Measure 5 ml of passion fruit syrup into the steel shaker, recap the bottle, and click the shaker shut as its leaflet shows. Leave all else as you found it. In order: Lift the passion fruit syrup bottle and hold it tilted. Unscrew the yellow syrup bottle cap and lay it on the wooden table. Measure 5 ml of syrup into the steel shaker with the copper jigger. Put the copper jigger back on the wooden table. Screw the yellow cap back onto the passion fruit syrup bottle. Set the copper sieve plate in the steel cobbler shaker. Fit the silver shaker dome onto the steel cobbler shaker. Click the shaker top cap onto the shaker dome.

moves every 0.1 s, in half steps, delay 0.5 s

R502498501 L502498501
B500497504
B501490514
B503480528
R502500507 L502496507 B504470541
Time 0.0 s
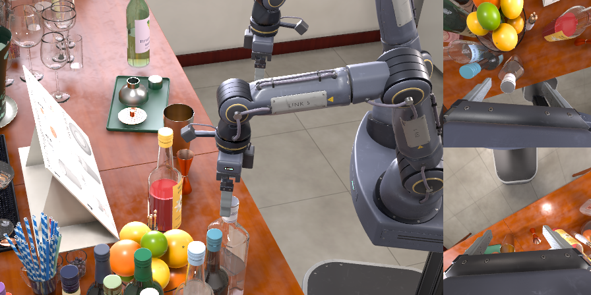C538 R538744634500600500491500400110e607674669 L519753536500600500510500600110e596680541

B506461553
B507454562
B508449569
B509447573
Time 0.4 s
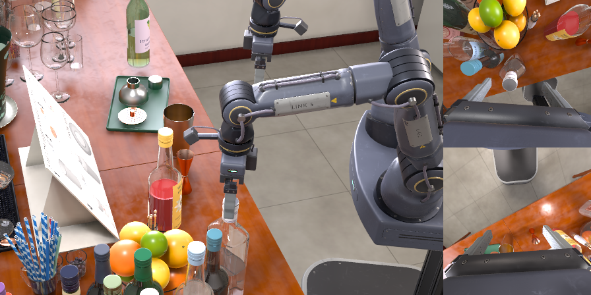C538 R537744633500600500495500400110e605674672 L522753534500600500506500600110e599680543

B510445576
B509448571
B508449570
B507454563
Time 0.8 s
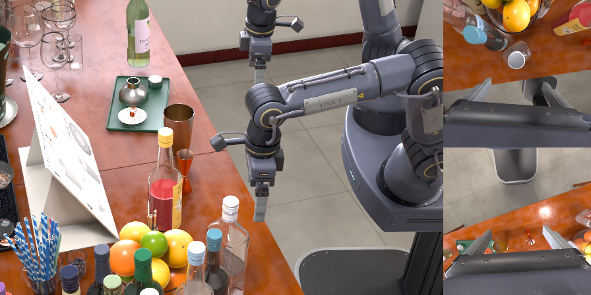C538 R535744633500600500512500401110e595674682 L537753533500600500488500599110e611680555

B505461553
B504471539
B503481527
B501491513
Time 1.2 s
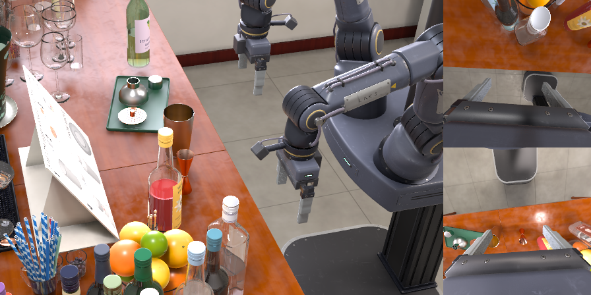C538 R531744630500600500536500407110e579674692 L558753534500600500464500593110e623680571

hold
hold
hold
hold
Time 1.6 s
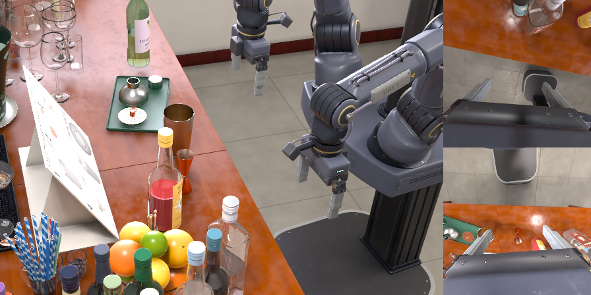C538 R530744629500600500546500411110e570674696 L566753536500600500455500589110e628680582

hold
hold
L489500510500504506500
L475502518501508513500
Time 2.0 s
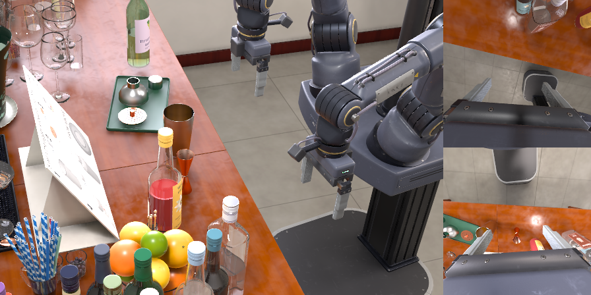C538 R530744629500600500546500411110e569674696 L567753536500600500455500589110e629680582

L452506533502514525500
L428508547501520535500
L406510560498526547500
L388510572498530555500
L385510575495530559500
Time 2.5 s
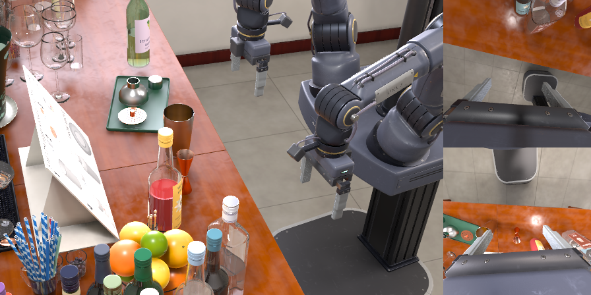C538 R530744629500600500546500411110e569674696 L565753537497600501456498590110e629680582

L383510576492530562500
L383508576489530563500
L387506574488526561500
L402504565488522555500
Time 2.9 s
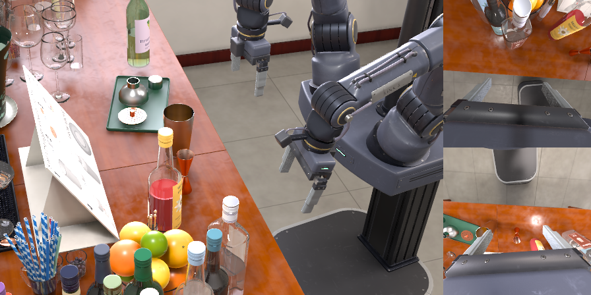C538 R530744629500600500546500411110e569674696 L545756549465594504477487596110e632679583

L419504555488516546500
L445500537491510533500
L467498524494506521500
L484496512497504512500
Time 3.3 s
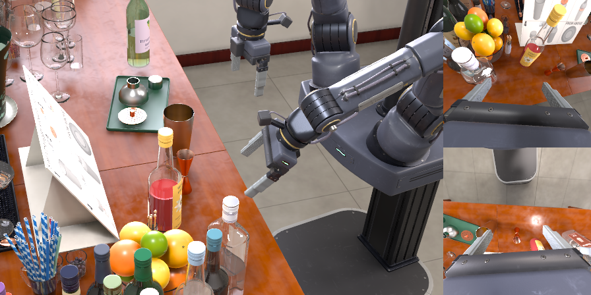C538 R530744629500600500546500411110e569674696 L520758564430570509503490599110e629683577

hold
hold
hold
hold
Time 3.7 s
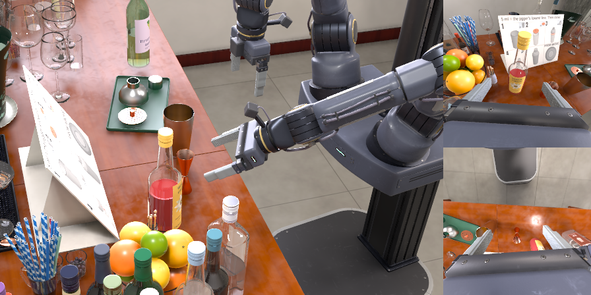C538 R530744629500600500546500411110e569674696 L507759572416553512513499599110e626693566

hold
hold
L503498505
hold
L501498504
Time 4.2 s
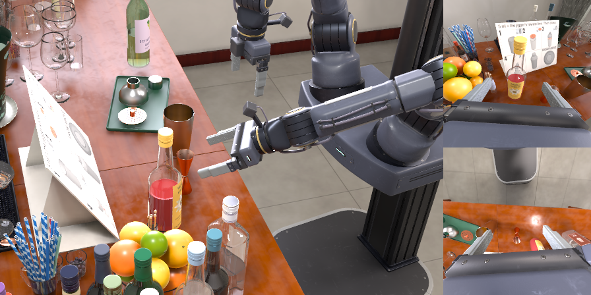C538 R530744629500600500546500411110e569674696 L506759573414550512514500599110e626694565

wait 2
L495512503
L486528505
L471552507
L459572508
L452582508
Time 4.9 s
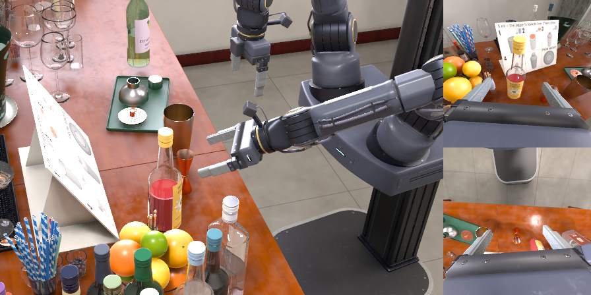C538 R530744629500600500546500411110e569674696 L506759573414550512514500599110e626694565

L452586508500498500500
L454576509
L454570509
L454562509
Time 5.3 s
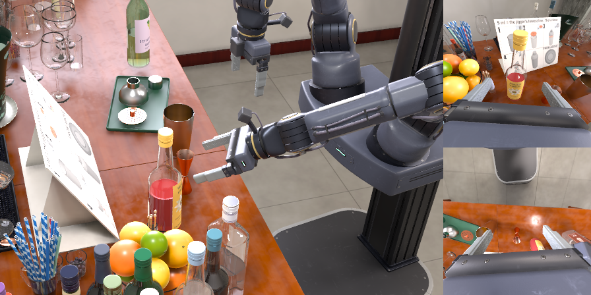C538 R530744629500600500546500411110e569674696 L501767574414550513514500599110e618702560

L456560509
L463550509
L471536507500500500460
L482522504500500500460
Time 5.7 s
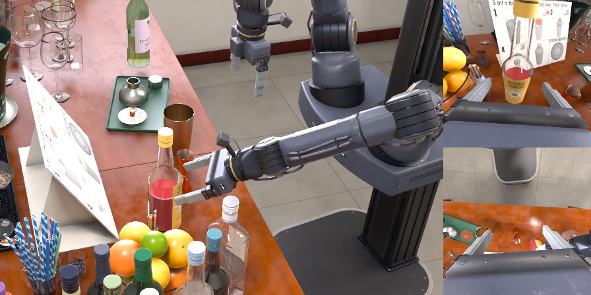C538 R530744629500600500546500411110e570674696 L491785575414550512514500599110e606716556

L491510502499500502460
L497502503
L499502502500500500460
L498502501501500498460
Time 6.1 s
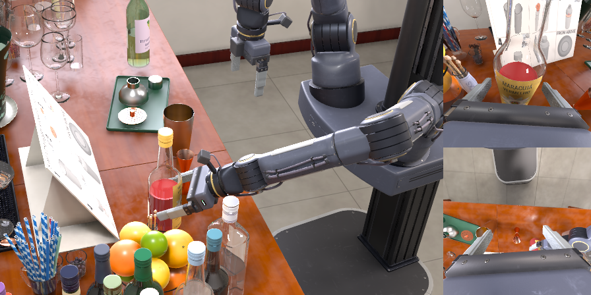C538 R530744629500600500546500411110e570674696 L481797577414550512514500599110e597727556

L499502504501500498460
L499502504501500498490
L499502504500500500490
L499502504500500500490
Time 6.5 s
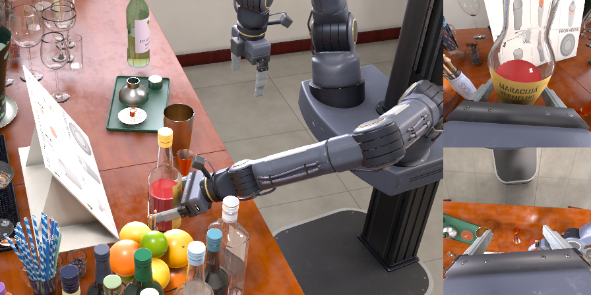C538 R530744629500600500546500411110e569674696 L480799577414549512514500599079e596730556

hold
hold
hold
hold
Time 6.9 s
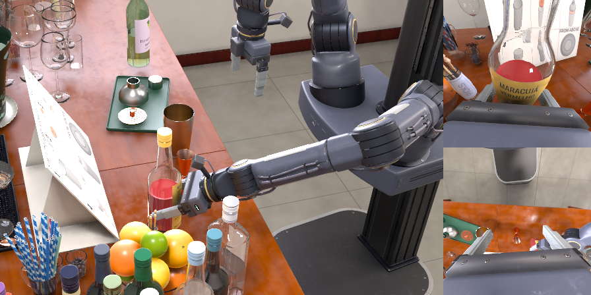C538 R530744629500600500546500411110e569674696 L480799577414550512514500599078e596730556

hold
R501496502498508499460 L499498504
R503490505494518498460 L499492504
R504482507488536499460 L499482504
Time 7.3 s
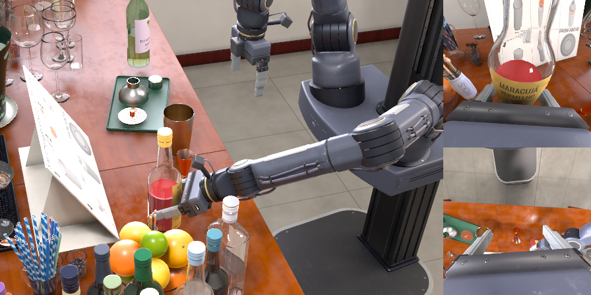C538 R530744629500600500546500411110e569674696 L480799577414549512514500599078e596730556

R508474510484552500500 L501470504
R510468511480564497460 L509456504495498503500
R511466511477568492467 L517450505491496504500
R509466513478572490500 L530446506488494505500
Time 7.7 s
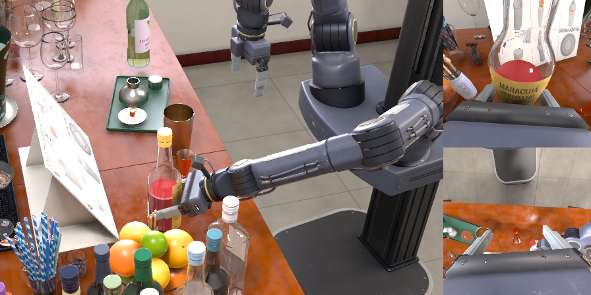C538 R530744629501600499540498408110e570674697 L480799577414550512514500599078e596729556

R509466513477572486500 L537448508484492506500
R510464511475574483500 L547452510479490509500
R508464510475572483500 L550458513477490508500e524456512
R508462510477572479500 L554458514475490510500e523456516
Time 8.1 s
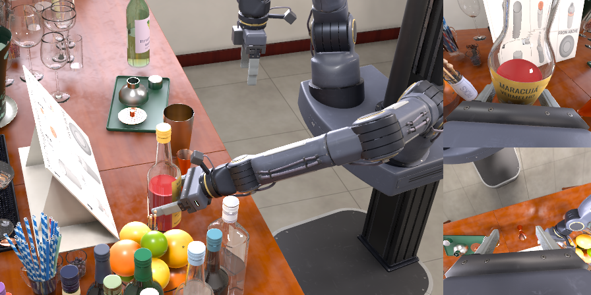C538 R531738630500599486502486401066e574671706 L481794577414550510513502599078e597722559

R510462511476570475500 L557456513475488510500e519454524
R509464513474568472500 L556456515475488510500
R509464513473566470500 L559456513473488509500
R510462511474564466500 L557458513473488509500
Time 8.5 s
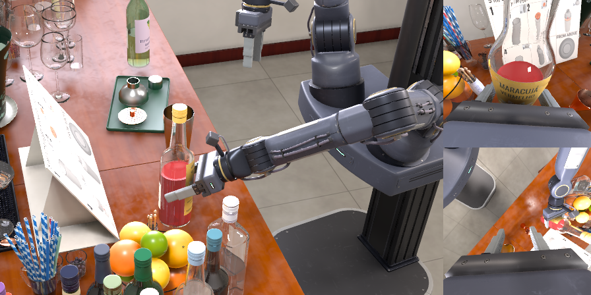C538 R533731632498595470450473418054e578670717 L489785579412547498506515599078e602710562

R508462510474566464500 L557458513475488510500
R508462510475564462500 L556456515475488510500
R510464511473560462500 L557456513472488511500
R507474504474552464500 L555458512475488510500e504488518
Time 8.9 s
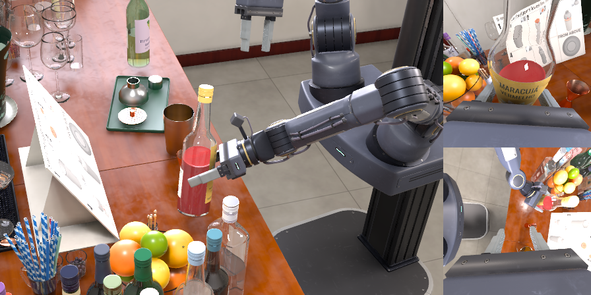C538 R534722635496588452409477466054e581671728 L502776582410538480495536593078e606700567

R505486495478544467500 L550462513477490508500e502490517
R502502484484532475500 L543464511479492509500
R500514477491518485500 L533470507483492508500
R500520477496508493500 L524478504488494505500
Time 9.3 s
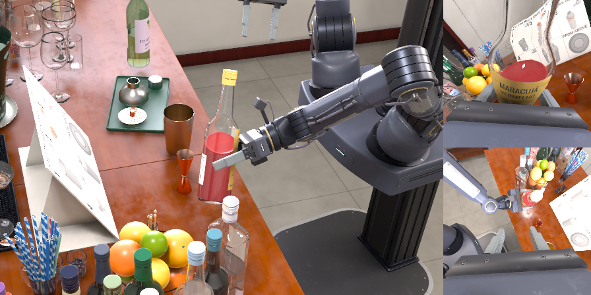C538 R535715636494580440400499509054e582673739 L513769584410529467485551585078e608693574

R500516484 L515484504491498504500
R502510492
R502502499
hold
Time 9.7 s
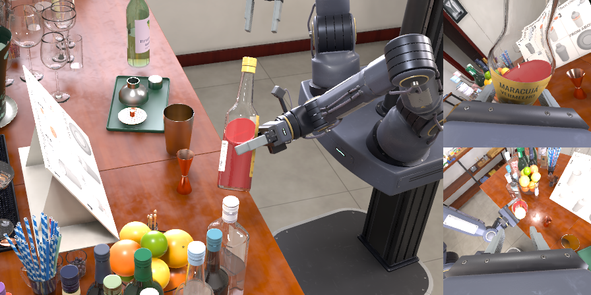C538 R536714635491572431409523535054e582674741 L523763587411518457477562575078e608690577

hold
hold
hold
hold
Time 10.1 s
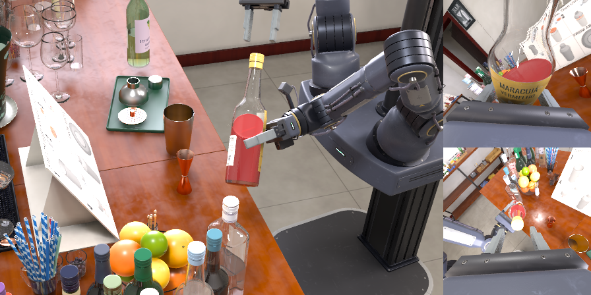C538 R536717631491572431410525537054e582673739 L526761587412515455474565571078e608690578

R505498503 L502492501
hold
hold
R504498501
